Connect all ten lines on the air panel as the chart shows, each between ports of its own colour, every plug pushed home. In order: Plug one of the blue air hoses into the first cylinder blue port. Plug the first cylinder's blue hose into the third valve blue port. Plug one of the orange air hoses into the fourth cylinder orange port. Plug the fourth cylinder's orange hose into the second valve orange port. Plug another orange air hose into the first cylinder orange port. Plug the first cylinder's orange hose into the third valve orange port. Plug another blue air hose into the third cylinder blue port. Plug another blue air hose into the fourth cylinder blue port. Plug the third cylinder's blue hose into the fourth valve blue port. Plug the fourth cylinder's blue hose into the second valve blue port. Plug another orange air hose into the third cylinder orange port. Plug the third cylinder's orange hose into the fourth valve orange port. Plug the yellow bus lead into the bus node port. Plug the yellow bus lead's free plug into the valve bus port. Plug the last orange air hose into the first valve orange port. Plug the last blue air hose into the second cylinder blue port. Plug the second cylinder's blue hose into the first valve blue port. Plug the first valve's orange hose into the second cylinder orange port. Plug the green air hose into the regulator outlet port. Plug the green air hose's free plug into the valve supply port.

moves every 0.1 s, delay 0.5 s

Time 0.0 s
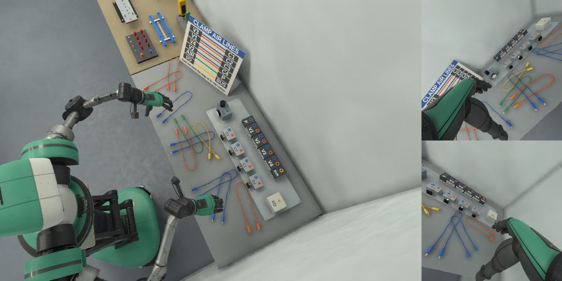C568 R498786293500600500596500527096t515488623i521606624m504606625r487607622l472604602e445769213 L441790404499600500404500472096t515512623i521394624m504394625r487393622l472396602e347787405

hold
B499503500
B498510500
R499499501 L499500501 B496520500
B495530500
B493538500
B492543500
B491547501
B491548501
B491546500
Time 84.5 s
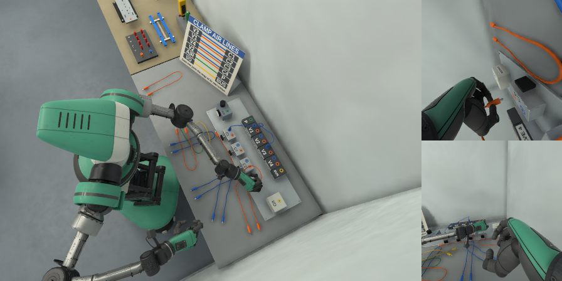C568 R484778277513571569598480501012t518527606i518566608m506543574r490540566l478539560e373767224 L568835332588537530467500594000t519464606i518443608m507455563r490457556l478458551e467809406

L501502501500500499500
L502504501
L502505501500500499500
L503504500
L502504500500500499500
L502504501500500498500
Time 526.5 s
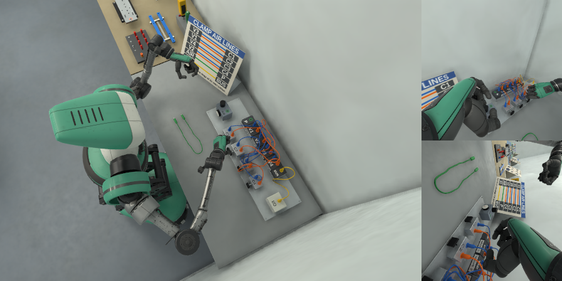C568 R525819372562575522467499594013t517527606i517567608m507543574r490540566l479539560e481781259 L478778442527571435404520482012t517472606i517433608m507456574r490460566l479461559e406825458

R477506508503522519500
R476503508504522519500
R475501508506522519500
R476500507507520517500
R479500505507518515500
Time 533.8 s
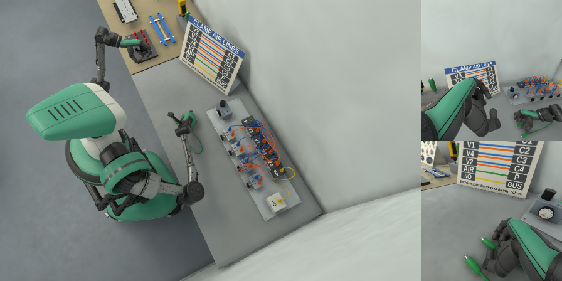C568 R465859428463587533567500575013t517527606i517567607m507543574r490540566l479539560e482811310 L422777469548571448416520449012t517472606i517433608m507456574r490460566l479461559e349825458

Rt500505500i500495500
hold
R500501500i500495500
Ri501495500
Rt500502500
Rt500503500i501495500
Rt500503498i500497498r500500499l500500499
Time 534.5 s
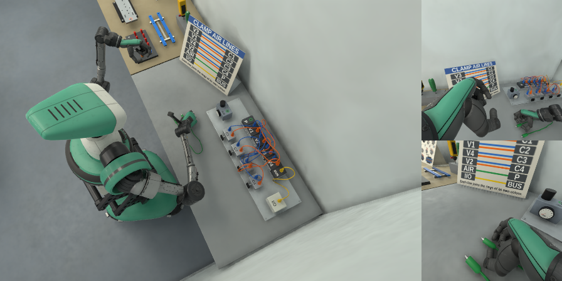C568 R465859428463587533567500574008t517530606i518563608m507543574r490540566l479539560e482811310 L422778469548571448416520449012t517472606i517433608m507456574r490460566l479461559e349825458

Rt501511494i502490493m500500498r500500497l500500498
Rt502518489i503484488m500500497l501500497
Rt502514493i503487492m500500497r500500497
R500500500t502510496i502489495m500500497r500500497l501501497
R500501500t502507497i502491496m500500497r500500497
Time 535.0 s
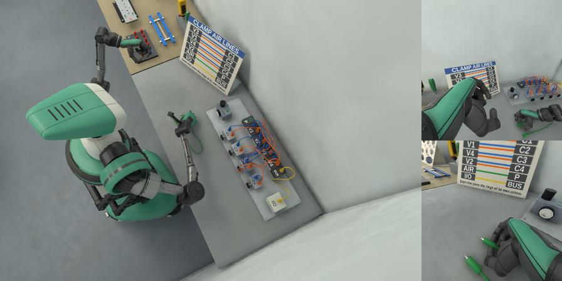C568 R465859428463587533567500574003t518533606i519558608m507543574r490540566l479539560e482811310 L422778469548571448416520449012t517472606i517433608m507456574r490460566l479461559e349825458

Rm500500497r500500497l500500498
Rt502510495i499488493m500500497r500500497l500500498
Rt502512494i500486492m500500497l500500498
Rt503514493i503485491m500500497r500501497l500501498
Rt503516491i504484489m500500497
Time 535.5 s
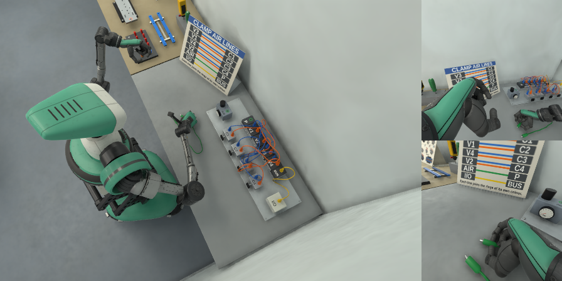C568 R465859428463587533567500574000t517535605i522557607m507543570r490540562l479539556e482811310 L422778469548571448416520449012t517472606i517433608m507456574r490460566l479461559e349825458

Rt503518490i504482488m500501498l500501499
Rt503519489i504481487r499501499l500501499
Rm500501499
R500499500m500501499r500502499l500501499
R500498500
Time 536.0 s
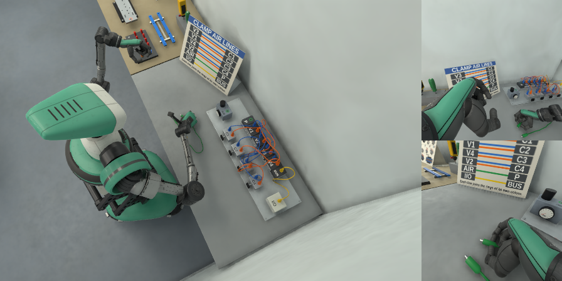C568 R465859428463587534567500574000t518535605i519557607m507543565r490540558l479540552e482811310 L422778469548571448416520449012t517472606i517433608m507456574r490460566l479461559e349825458

R500495500t503517490i504482488
R501488500499500499500t503513493i503486491m500500499r499501499
R503480500498500497500t502509496i502490494m500501499l500501499
R508472502495499493500t502508497i502491495
R515468503490499489500t502509496i502490494
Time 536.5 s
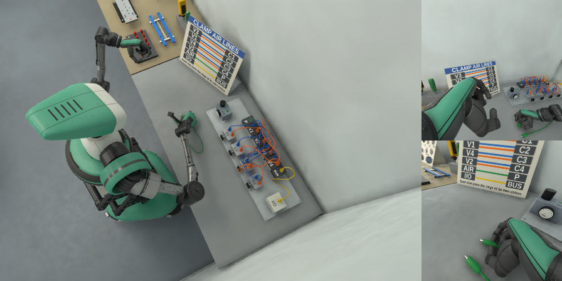C568 R465859428463587533567500574001t518535605i519557608m507545563r490542556l478542551e482811310 L422778469548571448416520449012t517472606i517433608m507456574r490460566l479461559e349825458

R521465505486498484500t502511494i502488492m500499501l500499501
R526464505483498481500t502509496i502490494e514470534
R529464506481497478500t502511494i502488492
R530464506481497477500t502514493i501486491l501500500
R530465506481497477500t502516491i502484489
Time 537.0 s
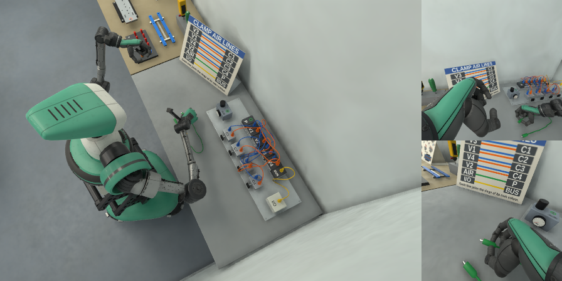C568 R468850429469591529566499575001t518535606i519557608m507546562r489543555l478543550e484808312 L422777469548571448416520449012t517472606i517433608m507456574r490460566l479461559e349825458

R531466506481498477500t503518490i503483488
R532468507481498476500t504520488i504481486
R532469507482498476500e496468531
R534473506482498476500t504521488i505480486
R536478505482498476500
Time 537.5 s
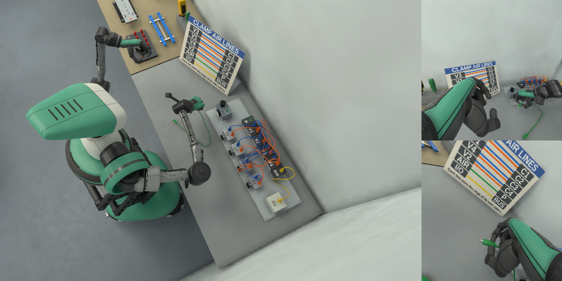C568 R483832430503600498563500578001t518535606i519556608m507545562r489543555l478542551e490793328 L422778469548571448416520449012t517472606i517433608m507456574r490460566l479461559e349825458

R538488506482497476500
R540497506483497476500
R539510505484497477500
R536519503486497479500
R530527500489497483500e493509511
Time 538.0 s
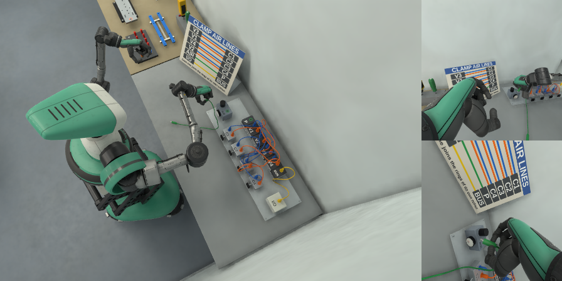C568 R502816432543584467560500580000t518535606i519556608m507545562r489543555l478542551e488778345 L422778469548571448416520449012t517472606i517433608m507456574r490460566l479461559e349825458

R523529498493498488500
R516527495496499493500
R511524494
R508516495t503519489i504481486
R504510497t502515492i503484489m500501499
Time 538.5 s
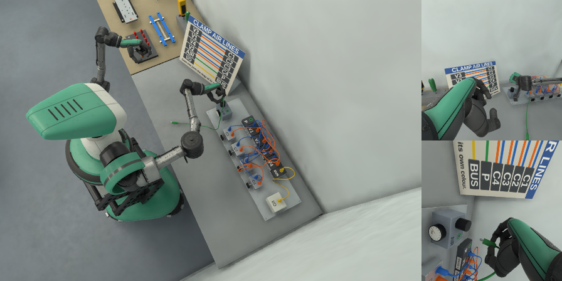C568 R523817434571548449557501582000t518535606i518556608m507545562r489543555l478542551e484775355 L422778469548571448416520449012t517472606i517433608m507456574r490460566l479461559e349825458

R502504499t502510496i503488493l500500499
R500502500t502509496i502489493
Rl501500500
Rm500499501l501500501
hold
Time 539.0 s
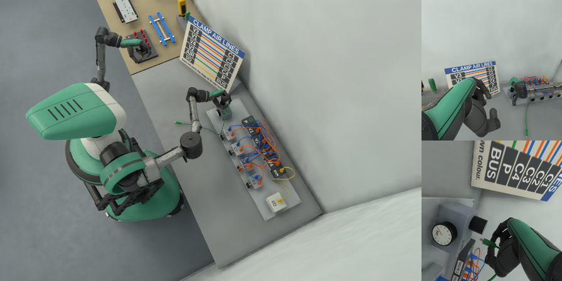C568 R530828432576539448557501582000t518535606i519556608m507545562r489543555l478542551e482780357 L422778469548571448416520449012t517472606i517433608m507456574r490460566l479461559e349825458

hold
R500500499
R500501498501499500500
R500503497502499501500
R499505497502500501500
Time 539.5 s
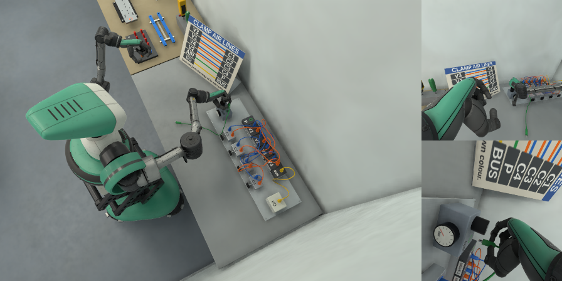C568 R530829432576539448556500583001t518535606i522556608m507545562r489543555l478542550e482781356 L422778469548571448416520449012t517472606i517433608m507456574r490460566l479461559e349825458

R499505497502500501500
R499504497502500501500
R500504497502500501500
R500504498
R500504499
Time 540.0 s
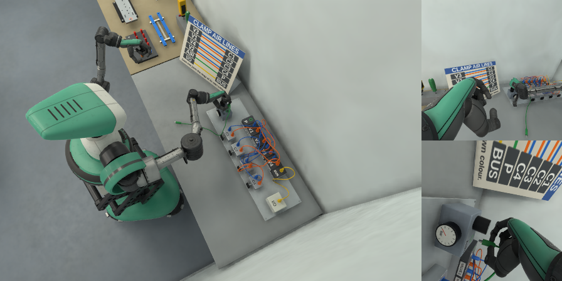C568 R530830431576541449556499583001t518535606i522556608m507545563r489543555l478542551e483781355 L422778469548571448416520449012t517472606i517433608m507456574r490460566l479461559e349825458

R500504500
R500505500t503510495
R499505500
R499504500
R499506500501500502500t503511495i499487492
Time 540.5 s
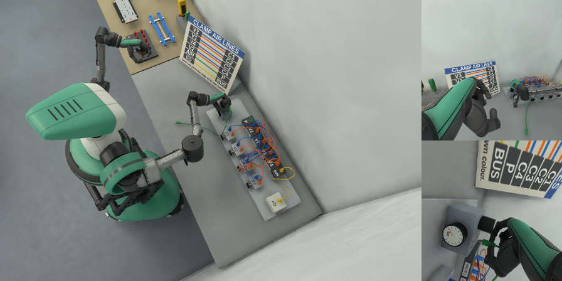C568 R530832430575543450556498583001t518535606i522556608m507545563r489543555l478542551e484782353 L422778469548571448416520449012t517472606i517433608m507456574r490460566l479461559e349825458

R500508500501499503500t504514493i500485489
R500509499t505517491i501483487
R499510499t506519490i502482487
R499511500500500501500t506521488i504481487
R500513500t507522487i505480486
